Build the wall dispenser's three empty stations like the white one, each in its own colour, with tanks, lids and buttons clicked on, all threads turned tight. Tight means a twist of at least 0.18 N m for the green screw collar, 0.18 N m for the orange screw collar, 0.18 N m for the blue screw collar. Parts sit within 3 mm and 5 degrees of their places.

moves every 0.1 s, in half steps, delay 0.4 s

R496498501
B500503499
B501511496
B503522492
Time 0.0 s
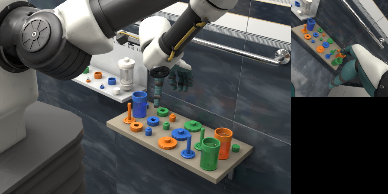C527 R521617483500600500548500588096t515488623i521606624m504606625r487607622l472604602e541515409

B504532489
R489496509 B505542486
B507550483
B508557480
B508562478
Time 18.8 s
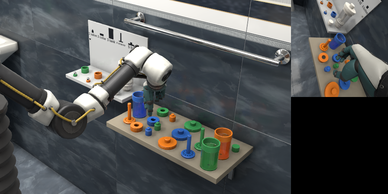C527 R510664545500600500493500600033t515523624i524571626m506571625r490540566l479539560e451633476

R497528500
R497508500
hold
hold
Rt500505500i500494500m500495500
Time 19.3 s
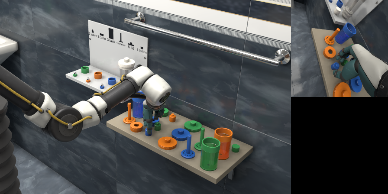C527 R509680545500600500493500600033t515523624i524571626m506571625r490540566l479539560e448635477

hold
R497498500t500505500i500494500m500495500
Rt500504500i499495500m500495500
Rt500504500
Rt500501500i500499500m500499500
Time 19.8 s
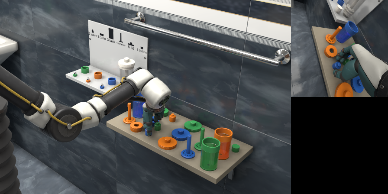C527 R509683545500600500493500600029t515524624i524568626m506569625r490540566l479539560e448636477

Rt502520493i499489496m500491496r500500498l500500498
Rt505537483i497480492m499483491r500500497
Rt506541479i496478491m499480490l501500497
Rt505536482i496480491m499482491r500500497l501501497
Rt504534484i497479492r500500497
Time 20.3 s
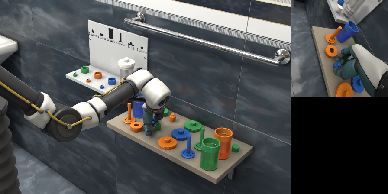C527 R509683545500600500493500600020t515528625i524563626m506564626r490540566l479539560e448636477

Rt503531486i498480492m501484493l500500498
Rt501527489i498483494m502487494r500500497l500500498
Rt500521492i498487495m502490496l500500498
R496482498500502500500t499514496i499490497m502493498r499500497l500501498
R493456490500508500500t498511497i499492498m501495498r499501497l500501498
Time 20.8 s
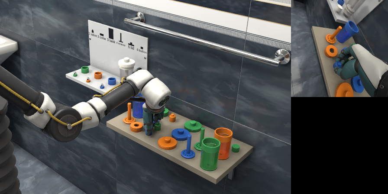C527 R509683545500600500493500600014t516533623i523562625m503562624r491540562l479540556e448636477

R487428480500516500500t499508498i499494498m500496498l500501498
R478410469500528500500t499506499i499496499m500497499l500501498
R474408467500532500500r500501499
R477426470500528500500t501511497i499495498m500495498r500502499
R485450481500518500500t502514496i499493498m500494498
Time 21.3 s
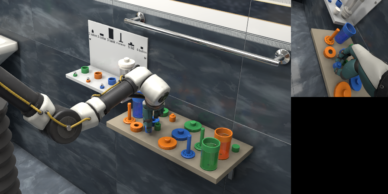C527 R509678544500600500497500600016t514530624i524561625m506563625r490541558l478541553e448636475

R493476490t502512496i499494498
R496492498498502501500t502513496
Ri498493498m500493497
Rt502515496i498492498m500492497
Rt502517494i498491497m500491496
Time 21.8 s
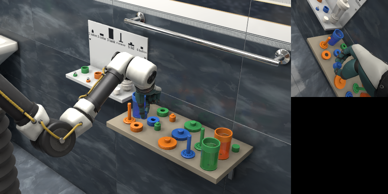C527 R505661537501600501518499598017t514530624i524561625m506563625r490543556l478541551e445640466

B501506500
Rt502516495m500492497 B504515500
B507526500
Rt502518494i498490496m500491496 B509537500
Rt502519494i498490497 B511546499
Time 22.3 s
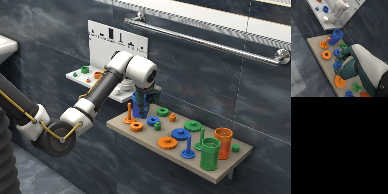C527 R504661537500600500518500598016t515531624i524561625m506563625r490543556l478541551e445640465

B513553499
Rt502520493m499490496 B514558499
Ri498490496m499491496 B514562500
Rt502518494 B515565500
Rt502517495i498491497m500492497 B516565499
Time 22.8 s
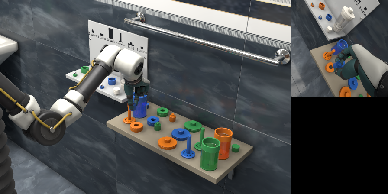C527 R493661553500600500518500598016t515531624i524561625m506563625r490543556l478541551e435641479

Rt502519494i498490497m500491497 B515562499
Rt503521493i498489496m500490496 B514558499
Rt503520493 B513552500
Rt502518494i498490496m500491496 B511545500
Rt502516495i498491497m500492497 B509537500
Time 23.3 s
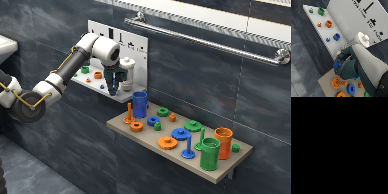C527 R472661581500600500518500598016t515531624i524561625m506563625r490543556l478541551e415640507

B506528499
B504517499
hold
hold
R504498499 B500500500
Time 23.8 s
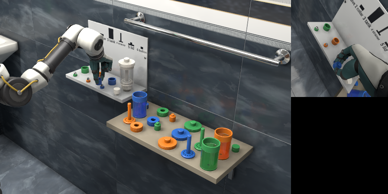C527 R458661602500600500518500598016t515531624i525561625m506563625r490543556l478541551e400640528

R518494517
R532490538
R550488555
R562492558502502499500
R551500547t502515495i498492497m500493497
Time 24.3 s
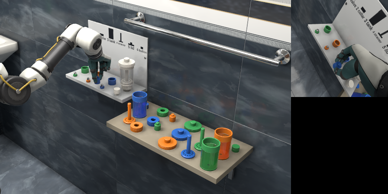C527 R457661603500600500518500598016t515531624i525561625m506563625r490543556l478541551e397640532

R536506530
R515504513500500497500
R504498505t502518494i498490496m500491496
Rt502522492i497488496m500489495
Rt502524491i497487495
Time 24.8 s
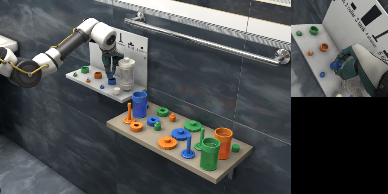C527 R469661616499600500519500598016t515531624i524561625m506563625r490543556l478541551e403631547

Rt503525490m500488495
Ri498486495
hold
R499496498t502523491i497487495
Rt502521493i497488496m499489496
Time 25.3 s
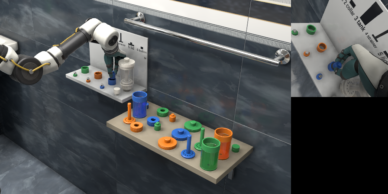C527 R471661617501600500519499598016t515531624i524561625m506562625r490543556l478541551e404629550

R499496498t501519494i497489497m499491497
Rt501517495i498490497
Rt501515495i498491497m500493497
Rt501511497i499493498m501495498r500501499
R496496501t500507498i499495498m501497498
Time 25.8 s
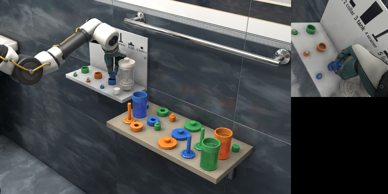C527 R471661617501600500519499598015t515531624i524561625m506562625r490543556l478541551e404629550

R492494503t500509498i499494498m501496498
Rt501511497m500495498
R493494500t501512497
Rt501514496i499493498m500494498
hold
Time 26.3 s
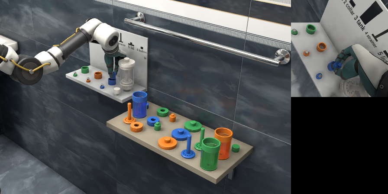C527 R471661617501600500519499598017t515530624i524561625m506563625r490543556l478541551e404629550

hold
R498504501i498493498
R498512501498500501500t501512497
R497516502
R496514501t501511497
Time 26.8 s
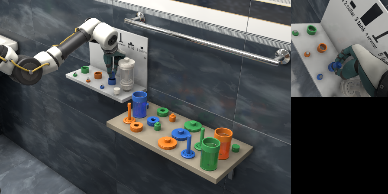C527 R470661617501600500519500598016t515530624i524561625m506563625r490543556l478541551e403630550

R497508500i499494498m500495498
R497502500t501511497
Rt501510497
hold
Rt501511497
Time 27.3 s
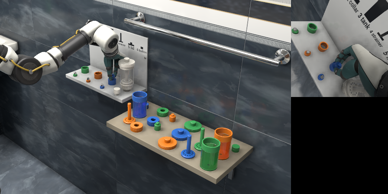C527 R470665617500600500519500598017t515530624i524561625m506563625r490543556l478541551e403630550

Rt501506498i499497499m500498499
Rt500501500i500501500m500500501
Rt500498500i500502500m500502500
Rt500496500i500504500m500505500
Rt500495500i500507500m500507500r500499502l500499501
Rm500507501r500496504l501497503
Rt500499500r500499505l501498505
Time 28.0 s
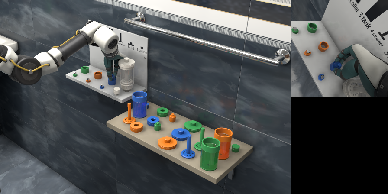C527 R470665617500600500519500598018t515529624i524561625m506563625r490543556l478541551e403630550

Rm500501500r500499503
Rm500499500r500500506l500500502
Rl500501503
R494486495t500498500i499502500m500501500r500499505l500500504
R489466489r500500502l500500503
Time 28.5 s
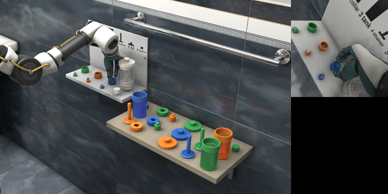C527 R470665617500600500519500598031t515524624i524569625m506570625r490541560l479539555e403630550

R474458469
R455462444499502498500
R443476423499506498500
R443484413500508500500
R469492410501514502500
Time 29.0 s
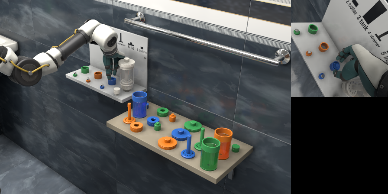C527 R470663616500600500519500598032t515523624i524571625m506570625r490540566l478539559e403630549

R510496414500522503500
R548498418500530503500
R572498420500536500500
R583498421500540500500
R588498420500540500500
